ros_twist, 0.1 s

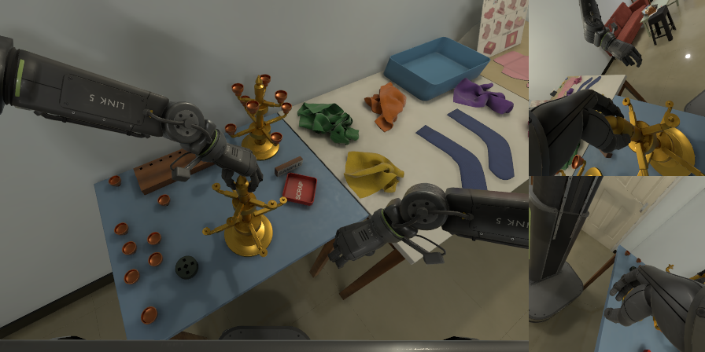R 293 -182 182, 0 0 -100, -26 97 0, 20, tips 13 23 105, 20 56 105, 5 56 106, -8 34 55, -18 33 50. L 428 47 268, 0 0 -100, 2 100 0, 22, tips 13 -20 104, 20 -55 105, 5 -55 105, -8 -34 52, -17 -33 47. Base. Head 0 54. Camera 126 -1 730, 58 0 -81, 0 -100 0

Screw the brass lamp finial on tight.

right_twist: {linear: {x: 0.000, y: 0.000, z: 0.000}, angular: {x: 0.00, y: 0.00, z: 0.00}}
right_gripper: {position: 0.021}
right_thumb: {thumb_x: 0.000, thumb_y: 0.000, thumb_z: 0.000}
right_index: {index_x: 0.000, index_y: 0.000, index_z: 0.000}
right_middle: {middle_x: 0.000, middle_y: 0.000, middle_z: 0.000}
right_ring: {ring_x: 0.000, ring_y: 0.000, ring_z: 0.000}
right_little: {little_x: 0.000, little_y: 0.000, little_z: 0.000}
left_twist: {linear: {x: -0.001, y: 0.003, z: 0.000}, angular: {x: 0.01, y: -0.01, z: -1.55}}
left_gripper: {position: 0.007}
left_thumb: {thumb_x: 0.000, thumb_y: -0.010, thumb_z: -0.005}
left_index: {index_x: 0.000, index_y: 0.000, index_z: 0.000}
left_middle: {middle_x: 0.000, middle_y: 0.000, middle_z: 0.000}
left_ring: {ring_x: 0.000, ring_y: 0.000, ring_z: 0.000}
left_little: {little_x: -0.004, little_y: 0.000, little_z: -0.013}
cmd_vel: {linear: {x: 0.000, y: 0.000}, angular: {z: 0.00}}
head: {pan: 0.00, tilt: 0.00}
